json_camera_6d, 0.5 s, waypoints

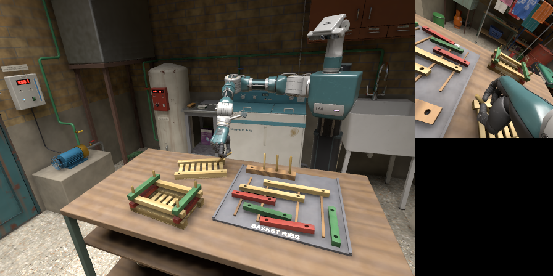R 86 86 1032, 22 93 30, -51 37 -78, 0, tips 18 35 107, 19 55 108, 6 44 66, -9 40 59, -20 37 56. Base. Camera 1427, -6 -92 -38
{"arm": {"position": [0.086, 0.086, 1.032], "rotation": [0.834, -0.021, -0.552, -0.506, 0.370, -0.779], "gripper": 0.000, "thumb": [0.018, 0.035, 0.107], "index": [0.019, 0.055, 0.108], "middle": [0.006, 0.044, 0.066], "ring": [-0.009, 0.040, 0.059], "little": [-0.020, 0.037, 0.056]}, "base": [0.000, 0.000, 0.000]}

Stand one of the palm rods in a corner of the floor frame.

{"arm": {"position": [0.078, 0.078, 1.021], "rotation": [0.624, -0.301, -0.721, -0.632, 0.348, -0.692], "gripper": 0.000, "thumb": [0.019, 0.041, 0.104], "index": [0.020, 0.050, 0.105], "middle": [0.006, 0.044, 0.066], "ring": [-0.010, 0.040, 0.059], "little": [-0.020, 0.037, 0.056]}, "base": [0.000, 0.000, 0.000]}
